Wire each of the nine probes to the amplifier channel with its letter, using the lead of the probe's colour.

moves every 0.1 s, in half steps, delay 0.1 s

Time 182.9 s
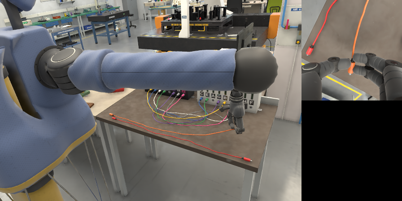C528 R595678482508600502494499600003t500487658i515511658m485513659e556554385

R547494568506462499500
R547498568506462499500
R549498569506460499500
R549496569506460499500e518488574
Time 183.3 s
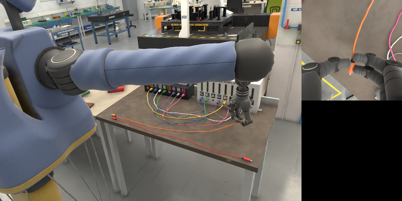C528 R605678497505600507466495594003t500487658i515511658m485513659e560553399

R547494568506462499500e517488580
R547492568506462499500e515496581
R547496570504462501500e514502587
R549496569504462501500e511502597
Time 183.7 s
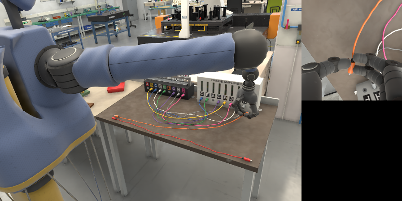C528 R616677512501599512441491580003t500487658i515511658m485513659e563550416

R549496569504460501500
R547498568504462501500
R544514562504464499500
R539532555504468499500e498544606
